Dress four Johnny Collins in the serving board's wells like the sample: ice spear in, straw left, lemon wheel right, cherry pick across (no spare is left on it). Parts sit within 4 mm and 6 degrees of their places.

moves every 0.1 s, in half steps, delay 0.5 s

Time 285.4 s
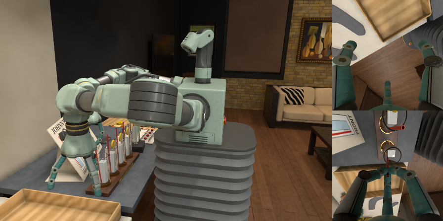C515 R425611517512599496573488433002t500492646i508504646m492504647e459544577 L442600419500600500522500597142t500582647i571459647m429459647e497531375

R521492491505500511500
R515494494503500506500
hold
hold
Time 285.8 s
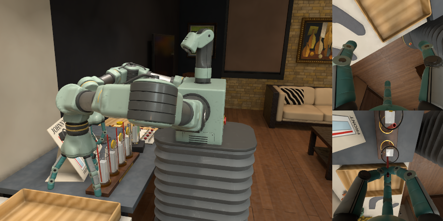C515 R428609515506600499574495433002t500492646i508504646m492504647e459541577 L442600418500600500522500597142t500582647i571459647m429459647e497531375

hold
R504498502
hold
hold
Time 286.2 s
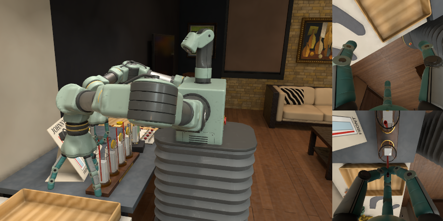C515 R430608514501600502574501432002t500492646i508504646m492504647e460540577 L442600418500600500522500597142t500582647i571459647m429459647e497531375

R502502500502500500500
R502508498504500501500
R502514496506500499500
R502516496
R502514498
R502510500502500500500
hold
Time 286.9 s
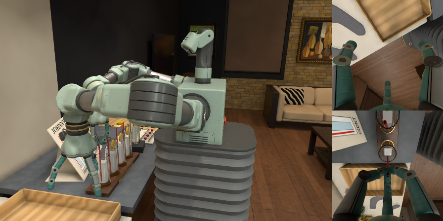C515 R430609514501600502574501432002t500492646i508504646m492504647e459540576 L442600419500600500522500597142t500582647i571459647m429459647e497531375

R504502502
hold
hold
Rt500504498i495498497m505497497
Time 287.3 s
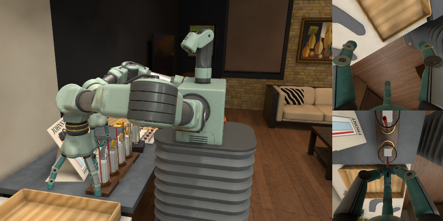C515 R430611513501600505574502433002t500492646i508504646m492504647e459541574 L442600418500600500522500597142t500582647i571459647m429459647e497531375

R502502502500498500500t500501499i498499499m502499499
Rt500499500i501500500m499500500
R504500502500500500500t500498500i502501500m498501500
R504492502t500497500i503502500m497502500
R504480502t500495500i504502500m496502500
R503458506500500500500t500488500i510506500m490506500
R504440515500496500500t500481500i516509500m484510500
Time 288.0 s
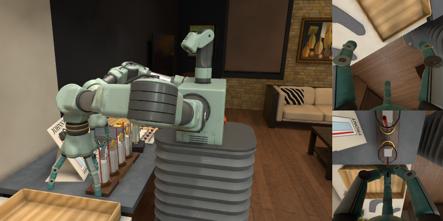C515 R430612513501600505574503433003t500492646i508505646m492505647e459541574 L442600418500600500522500597142t500582647i571459647m429459647e497531375

R507430537500490500500
R508432566498480500500i509506500
R511448602498470500500
R512464631498464500500
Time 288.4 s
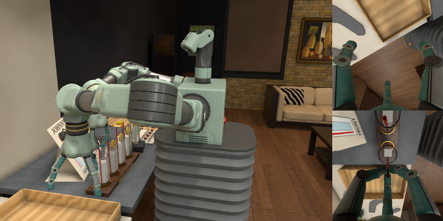C515 R430611513501600505574503433010t500487646i512506646m488506647e459540574 L442600418500600500522500597142t500582647i571459647m429459647e497531375

R516478647498458500500
R515486655498456500500
R517488655500454500500
R517490655500454500500
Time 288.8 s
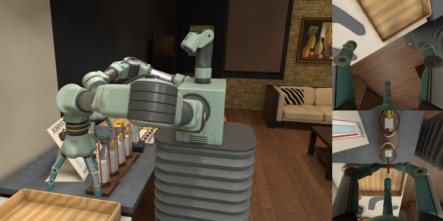C515 R431602519501600505578503437044t500470646i526515646m474515647e462533581 L442600418500600500522500597142t500582647i571459647m429459647e497531375

R516490657500454500500
R516492657498454500500
R516492659498454500500
R516492657498454500500
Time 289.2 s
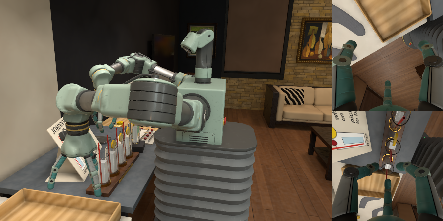C515 R432598540500600504589502455046t500469646i527516646m473516647e470530600 L442600419500600500522500597142t500582647i571459647m429459647e497531375

R516492657500454500500
R516490657500454500500
R516492657500454498500
R516490657500454498500
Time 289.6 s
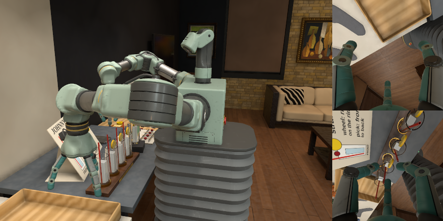C515 R434597563499600503597502477046t500469646i527516646m473516647e481530617 L442600418500600500522500597142t500582647i571459647m429459647e497531375

R516492657500454498500
R516490657500454500500
R516492657500454500500
R516492657500454500500
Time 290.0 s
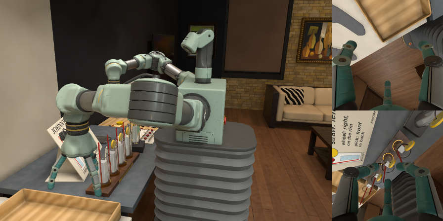C515 R436596586499600502600501500046t500469646i527516646m473516647e494530630 L442600419500600500522500597142t500582647i571459647m429459647e497531375

R516496657500454500500
R517500655500454498500
R516518647500456498500
R513538637500458498500
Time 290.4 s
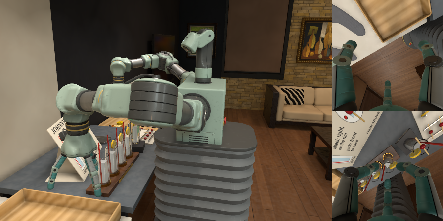C515 R438595610499600501597501524046t500469646i527516646m473516647e505531638 L442600419500600500522500597142t500582647i571459647m429459647e497531375

R513572619500464500500
R510598598500470500500
R510622582500476500500
R509634570502480500500
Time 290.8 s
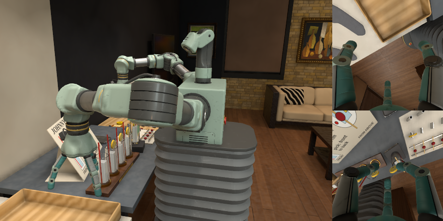C515 R440595633499600500589501546046t500469646i527516646m473516647e512533642 L442600419500600500522500597142t500582647i571459647m429459647e497531375

R510638564502482500500
R509640560502482500500
R509636558500484500500
R507628553500484500500
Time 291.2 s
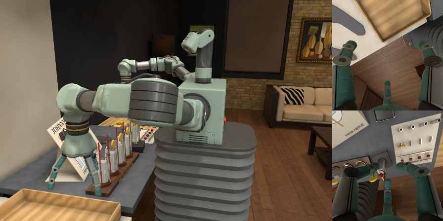C515 R442605650500600500579500561046t500469646i527516646m473516647e512541645 L442600419500600500522500597142t500582647i571459647m429459647e497531375

R507606543500486502500
R506578533
R506546519502494502500
hold
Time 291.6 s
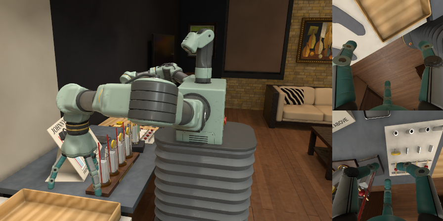C515 R443626660501600500573500569046t500469646i527516646m473516647e509552645 L442600419500600500522500597142t500582647i571459647m429459647e497531375

R504506502
hold
hold
L502498498
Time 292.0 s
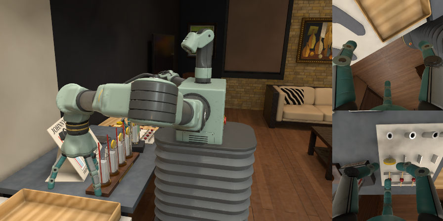C515 R443642667500600499568500573046t500469646i527516646m473516647e506561645 L442600419500600500522500597142t500582647i571459647m429459647e497531375

hold
hold
R502498496
hold
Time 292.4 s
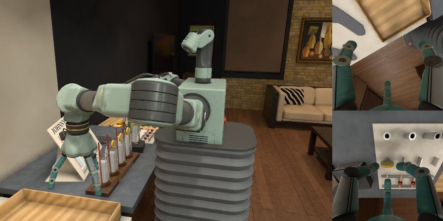C515 R444644668500600500567500574046t500469646i527516646m473516647e506562645 L442600419500600500522500597142t500582647i571459647m429459647e497531375

R501496496
hold
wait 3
R504502499t500504500i496498500m504497500
R506510499
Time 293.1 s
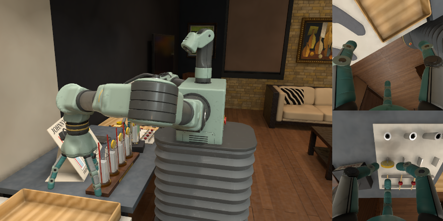C515 R443644667500600500567500574046t500469646i527516646m473516647e506562645 L442600419500600500522500597142t500582647i571459647m429459647e497531375

R506522497t500504500i496498500m504497500
R508532497t500504500i496497500m504497500
R506540497t500504500i496497500m504498500
R504542499t500504500m504498500
R504538499t500504500i496498500m505498500
R502528498t500504500i496498500m504498500
